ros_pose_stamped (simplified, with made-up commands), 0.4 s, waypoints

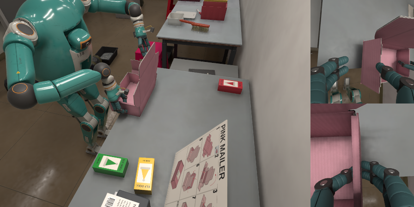R 467 -244 33, 28 -1 -96, -1 -100 0, 3, tips 0 -17 143, 12 4 144, -12 3 144. L 476 105 154, 33 -42 -85, -1 -90 44, 56, tips 0 37 146, 12 -36 146, -12 -37 147. Base. Camera 823 -827 726, -22 68 -70, 96 28 -3
right_pose: {position: {x: 0.4667, y: -0.2444, z: 0.0329}, orientation: {x: 0.990, y: -0.004, z: 0.143, w: 0.003}}
right_gripper: {position: 0.0033}
right_thumb: {thumb_x: 0.0000, thumb_y: -0.0168, thumb_z: 0.1435}
right_index: {index_x: 0.0115, index_y: 0.0038, index_z: 0.1444}
right_middle: {middle_x: -0.0115, middle_y: 0.0035, middle_z: 0.1442}
left_pose: {position: {x: 0.4758, y: 0.1048, z: 0.1540}, orientation: {x: 0.960, y: 0.034, z: 0.165, w: 0.224}}
left_gripper: {position: 0.0562}
left_thumb: {thumb_x: 0.0000, thumb_y: 0.0371, thumb_z: 0.1458}
left_index: {index_x: 0.0115, index_y: -0.0360, index_z: 0.1464}
left_middle: {middle_x: -0.0115, middle_y: -0.0365, middle_z: 0.1467}
base: {forward: 0.0000, left: 0.0000, turn_left: 0.000}

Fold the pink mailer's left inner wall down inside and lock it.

right_pose: {position: {x: 0.4642, y: -0.2465, z: 0.0240}, orientation: {x: 0.991, y: -0.003, z: 0.136, w: 0.006}}
right_gripper: {position: 0.0000}
right_thumb: {thumb_x: 0.0000, thumb_y: 0.0047, thumb_z: 0.1334}
right_index: {index_x: 0.0115, index_y: -0.0115, index_z: 0.1373}
right_middle: {middle_x: -0.0115, middle_y: -0.0108, middle_z: 0.1374}
left_pose: {position: {x: 0.4766, y: 0.1152, z: 0.0991}, orientation: {x: 0.953, y: -0.007, z: 0.185, w: 0.240}}
left_gripper: {position: 0.0555}
left_thumb: {thumb_x: 0.0000, thumb_y: 0.0370, thumb_z: 0.1458}
left_index: {index_x: 0.0115, index_y: -0.0354, index_z: 0.1463}
left_middle: {middle_x: -0.0115, middle_y: -0.0357, middle_z: 0.1466}
base: {forward: 0.0001, left: 0.0000, turn_left: 0.000}
